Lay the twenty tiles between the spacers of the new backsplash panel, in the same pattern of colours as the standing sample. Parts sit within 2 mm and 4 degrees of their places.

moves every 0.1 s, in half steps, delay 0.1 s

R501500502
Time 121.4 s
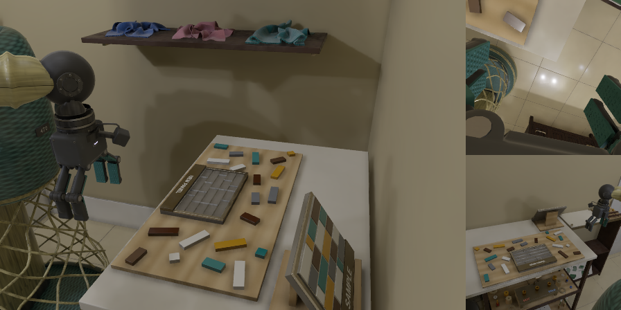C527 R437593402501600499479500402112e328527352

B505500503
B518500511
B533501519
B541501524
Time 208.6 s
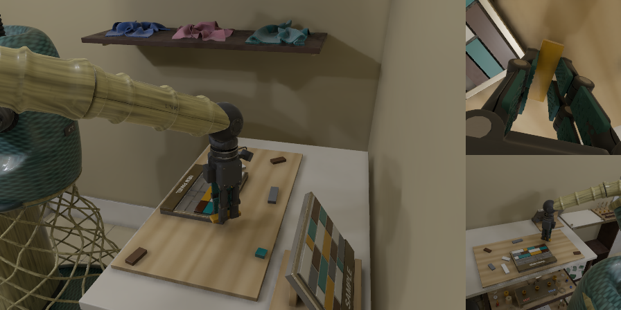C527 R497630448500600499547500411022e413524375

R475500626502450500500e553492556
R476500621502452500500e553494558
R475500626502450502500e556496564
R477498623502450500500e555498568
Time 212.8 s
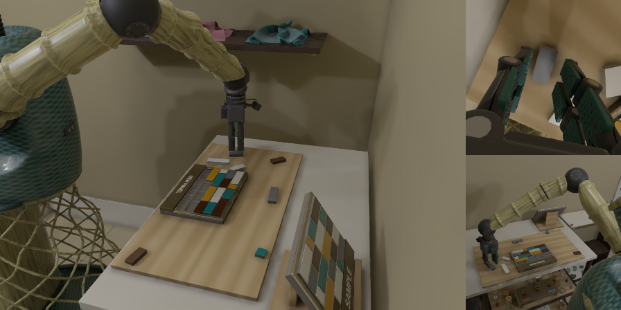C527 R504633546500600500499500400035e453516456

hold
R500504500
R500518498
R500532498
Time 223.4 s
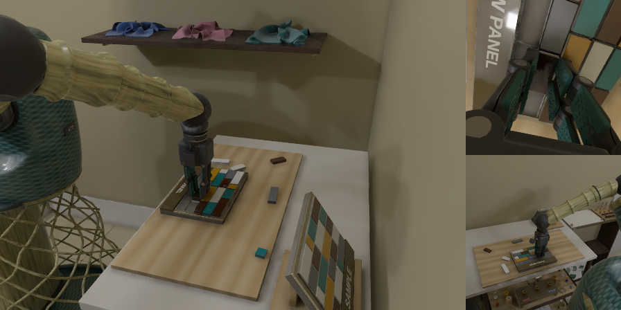C527 R478635477500600500596500470022e423524385

hold
hold
hold
hold
R500484502
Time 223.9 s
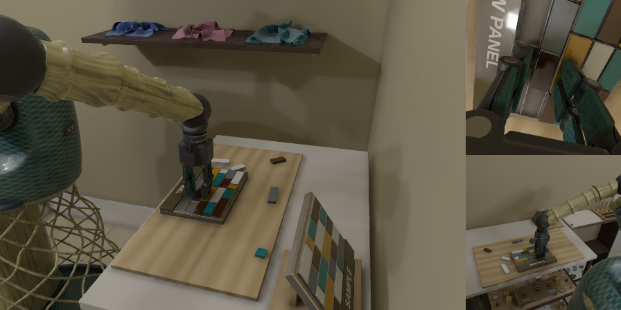C527 R478635477500600500596500470035e423524385

R503470504
R510472516500508500500
R519486535500516500500
R537496560500526500500e542494555
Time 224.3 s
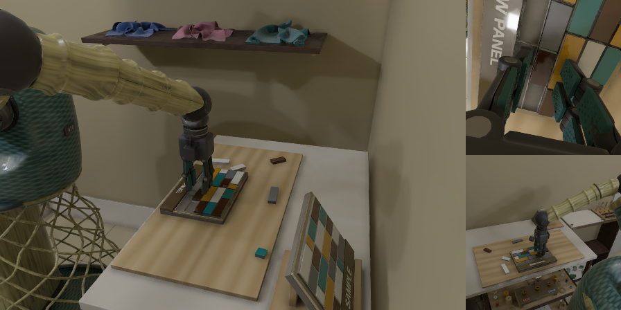C527 R479631478500600500595500468035e423521386

R551500579500536500500e556494574
R555500587500540500500e559492588
R556498591500542500500e556490593
R554500591500542500500e552494593
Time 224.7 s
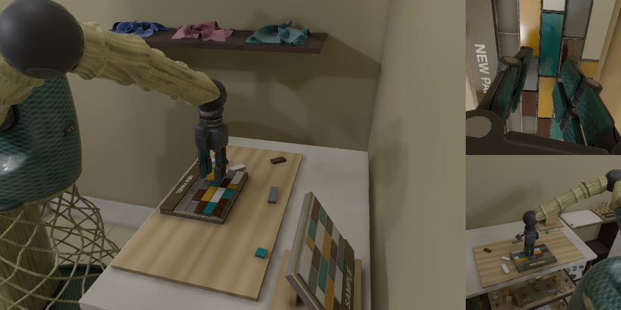C527 R489630494499600500584500446035e434520401

R555500587500542498500e547498590
R554500585500540498500e543500587
R547502578502536498500e535502581
R535512558502526498500e527508562
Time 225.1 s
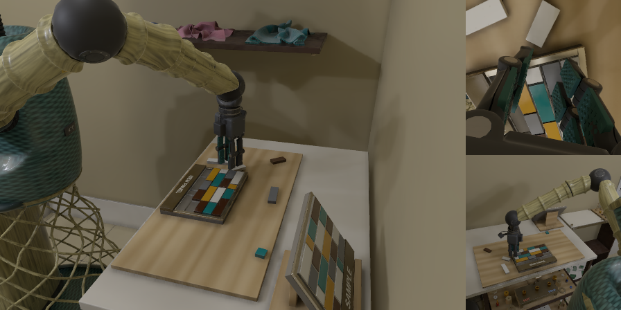C527 R501630513499600499563500423035e445519421

R522520536500516498500e521512541
R512514516500508500500e510508518
hold
hold
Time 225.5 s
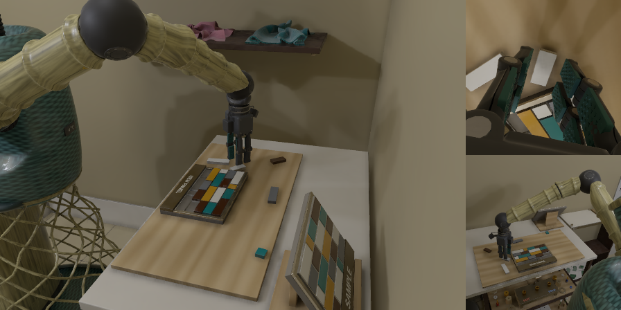C527 R507633522499600499552500414036e450521431

R500498500502500498500
R500500500
R500500500500500500500
R500504498500500500493
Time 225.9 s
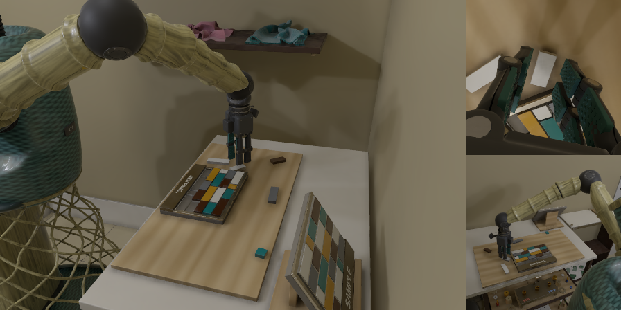C527 R507633522500600500551500414035e450521431

R500518498
R500532498
R498530500
R498518500
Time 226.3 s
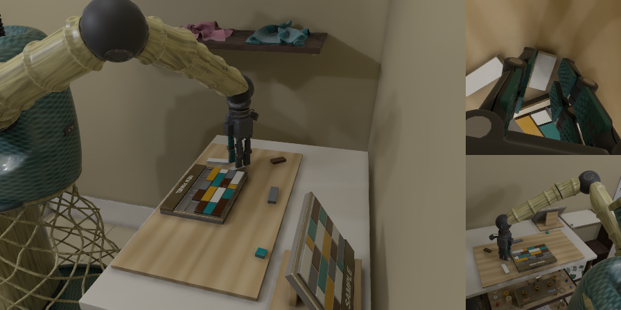C527 R507637521500600500551500414028e451522432

R498506500
hold
R500500502500500500489
hold
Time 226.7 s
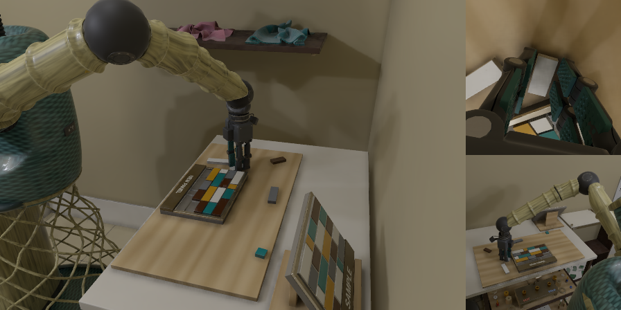C527 R507639521500600500551500414028e451523432

R500500500
hold
hold
hold
R500476500e495494495
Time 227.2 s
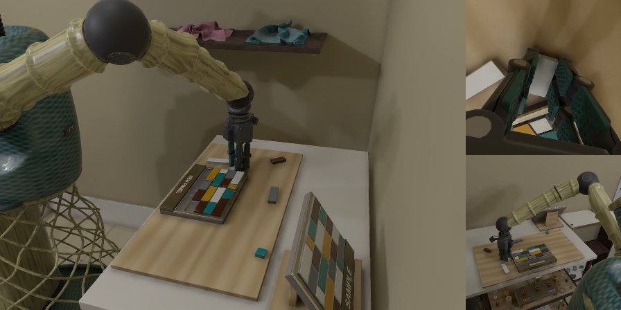C527 R507639521500600500551500414022e451523432

R498456498e489484488
R488454482500492500500e482480473
R477468460500484500500e474482454
R460484427500474500500e464490424
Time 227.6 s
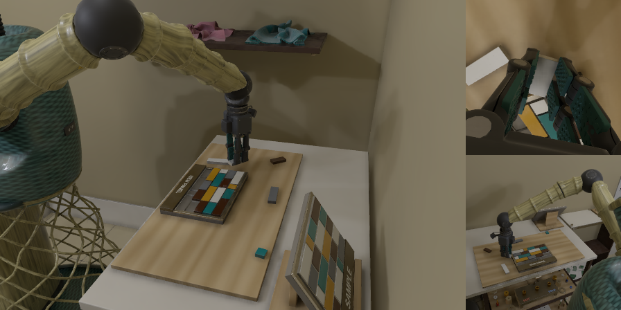C527 R505632519500600500555500416022e449520429

R445494401500464502500e452494398
R438498390500460502500e446502389
R438500388498458500500e440506390
R438500390498458500500e432508391
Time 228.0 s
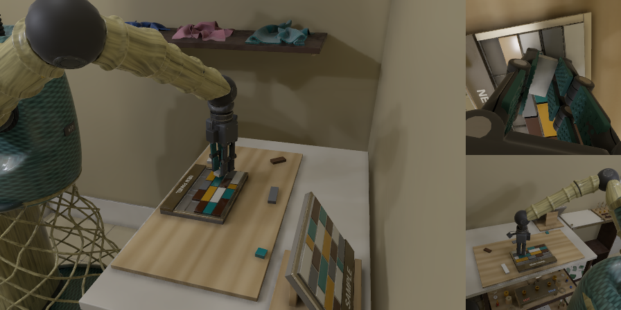C527 R493630498501600501575500434022e438519409

R438498390498458502500e427512393
R441500394498460502500e424518399
R445502403498464502500e426520409
R459510429500474502500
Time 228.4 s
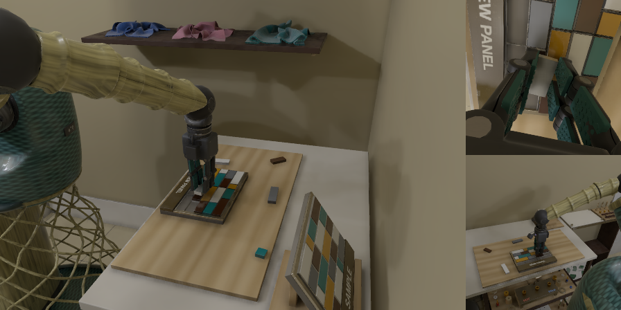C527 R480630474500600500592500460022e422521385

R474518454500482500500
R490514480
R497504495498498500500
R500500500
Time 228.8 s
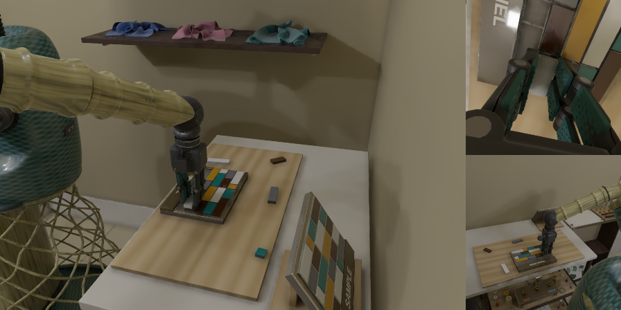C527 R475633466500600501595500470022e413525375

hold
hold
R500504500
R500510500
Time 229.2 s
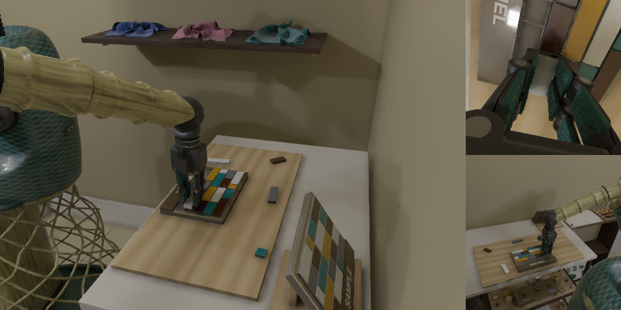C527 R475633466500600500595500470022e413525375

R500510502
R500506502
R500502500
R500500500500500500513
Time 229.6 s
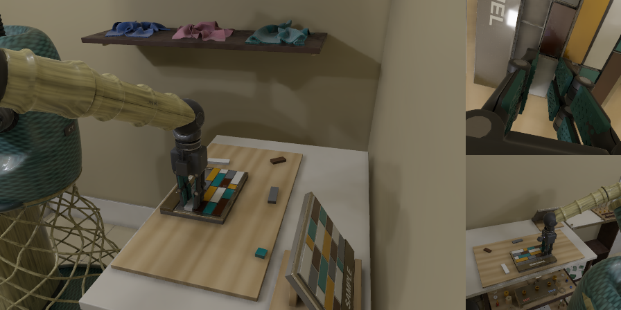C527 R475635466500600500595500470022e414525376

hold
hold
hold
hold
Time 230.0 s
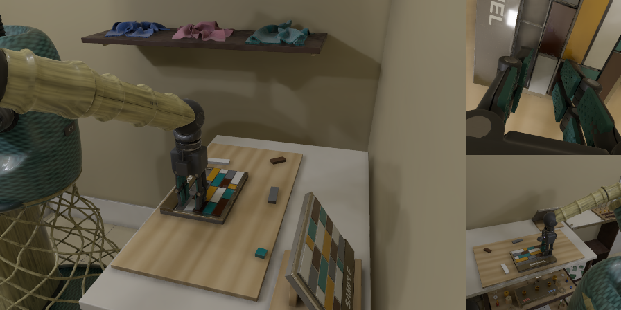C527 R475635466500600500595500470035e414525376

hold
R500486500
R501472504
R511472516500504500500e506490511
R527486531500510500500e526494527
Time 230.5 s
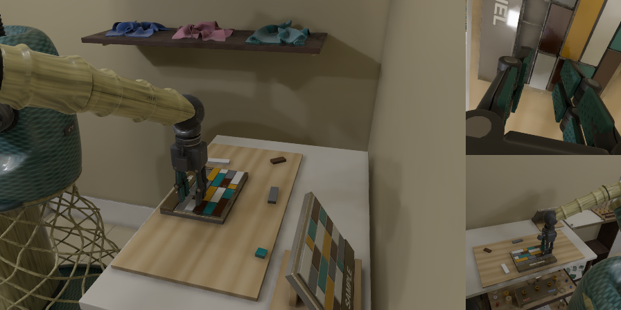C527 R475631466500600500595500470035e413524376

R552496555500520500500e552492555
R570498573498526500500e571490577
R574500583498530500500e575492587
R575502585500530500500e569496588
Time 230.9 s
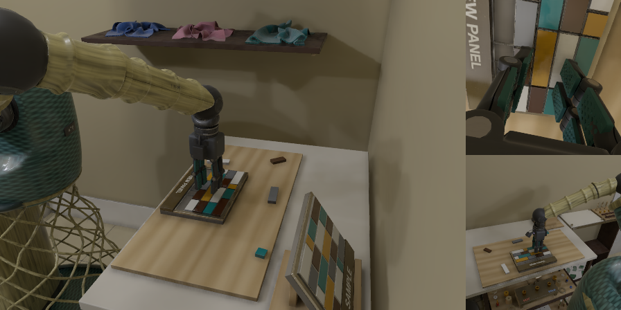C527 R487630479499600500589500455035e424522387

R576500582502530498500e563498589
R576500582500530498500e559502588
R576500582500530498500e557508588
R577500584502532498500e554510591
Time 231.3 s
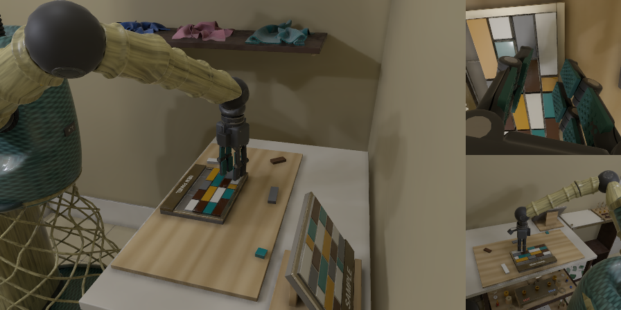C527 R504630496499600500577500436035e439522406

R576500582502532498500e547510590
R576500582500530498500e546516593
R576500582500530498500e542520595
R576500582500530498500e538524596
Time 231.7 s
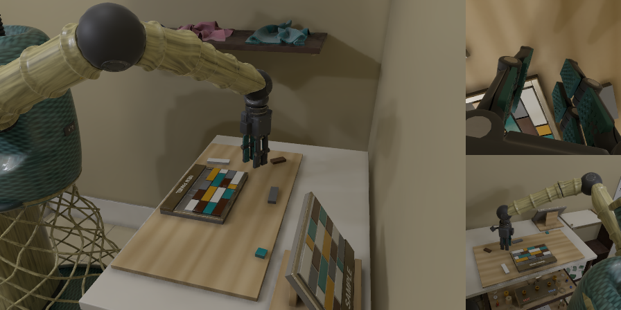C527 R521630514499600500560500420035e450525426

R573500577500528498500e533526591
R566502572502526498500e530528586
R550512555502520498500e522526567
R531520532500512498500e515524544
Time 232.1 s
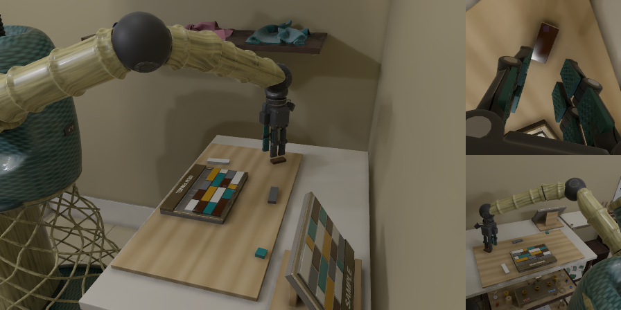C527 R536630531499600500543501410035e458531447

R517514513500506498500
hold
R500500500
hold
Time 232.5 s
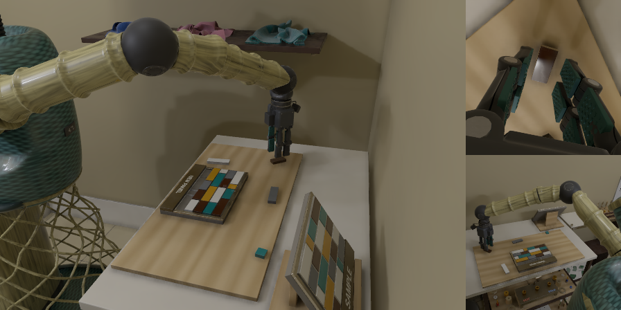C527 R539633533500600500539500408035e461534453

R500504500
R500518498
R500532498
R500530500
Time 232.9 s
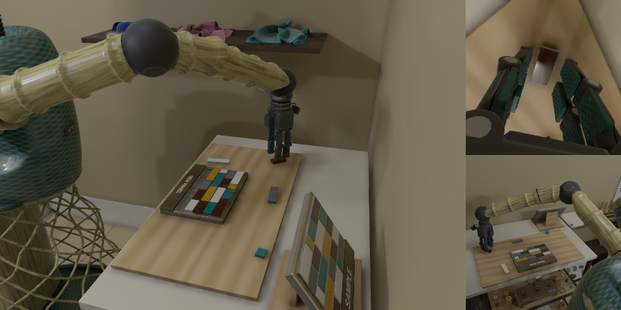C527 R539636533500600500539500408035e461535453

R500518502
R500506500500502500500
hold
hold
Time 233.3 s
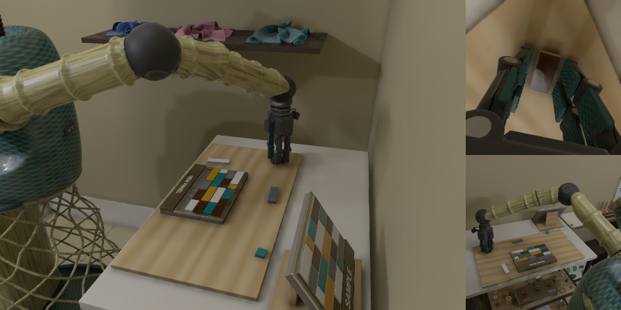C527 R539639533500600500538500408035e462537453

R500500500500500500482
hold
hold
hold
hold
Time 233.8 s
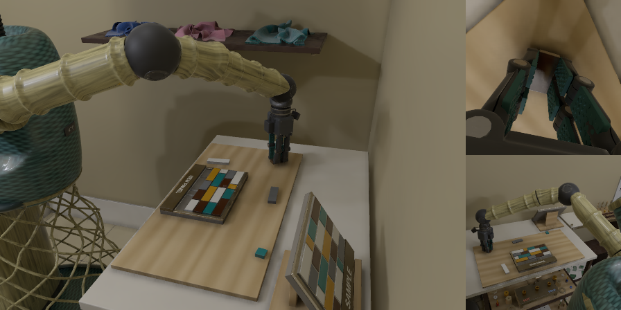C527 R539639533500600500538500408022e462537453

hold
R500476500
R496456499500498500500e492480489
R480454492500490500500e489474476
R458470482500482500500e484470461
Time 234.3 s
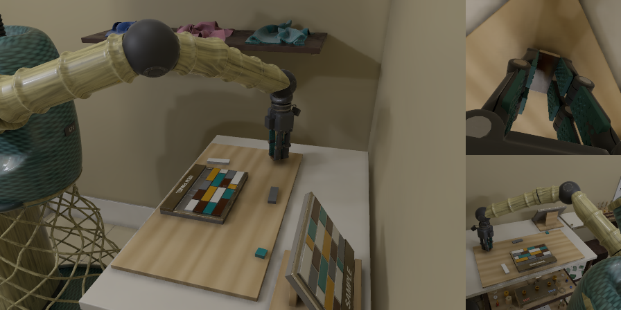C527 R539634533500600500539500408022e461535452

R426482470500468500500e475462438
R399494458500456502500e469464419
R388496452500452502500e466468413
R384498451500450502500e464472414
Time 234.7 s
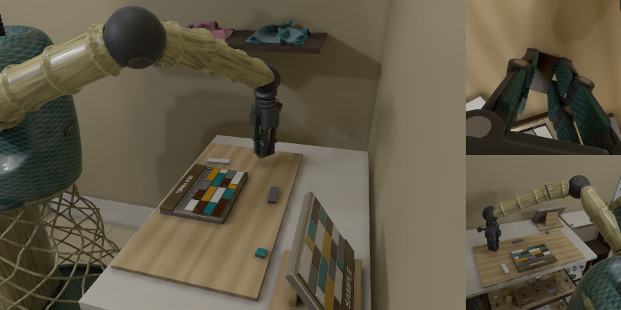C527 R524630527501600500559500419022e455527440

R384500453500450502500e463476418
R386500454500450502500e461482422
R391498455498452502500e463486428
R400500460498458502500e467492437
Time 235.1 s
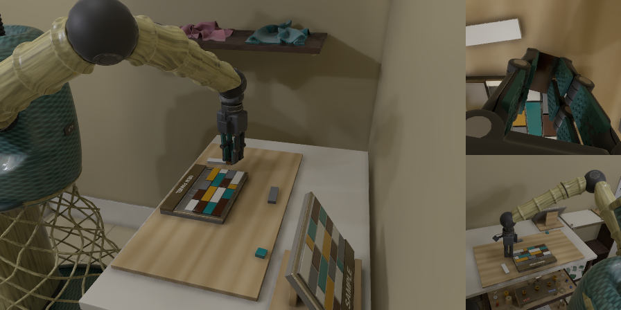C527 R499630517501600500584499446022e446521422

R424510469500468502500
R451518480500478502500
R478516490
R494506499498496502500
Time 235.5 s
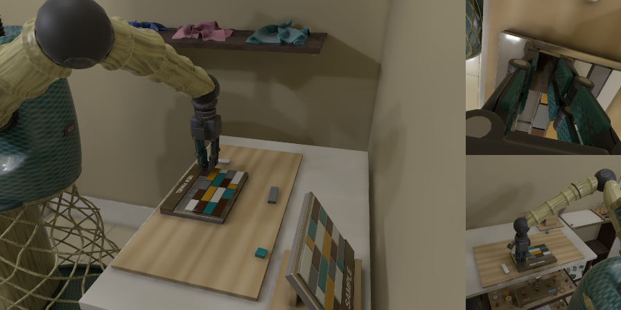C527 R482632510501600501595499469022e441520411

hold
R500500500
hold
R500500500
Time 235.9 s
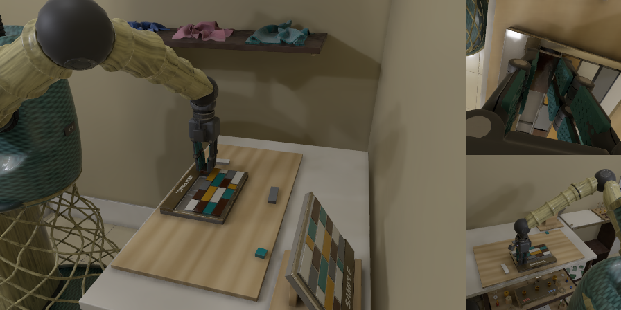C527 R481633510500600500596500471022e441520411

hold
R500504502
R500508500
R500510500
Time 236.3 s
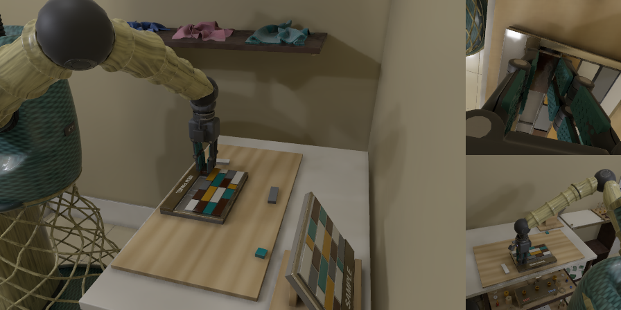C527 R481633510500600500596500471022e441520411

R500506500
hold
R500500500500502500513
hold
